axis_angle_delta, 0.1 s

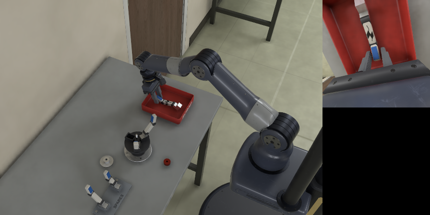R 624 -114 23, -29 1 -96, 0 100 0, 28. Camera 91 885 1315, 29 -57 -77, -89 -46 0

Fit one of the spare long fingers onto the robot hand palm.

position: 0.0 0.1 1.7; rotation: 0.01 -0.99 0.12 0.1; gripper: 5.0
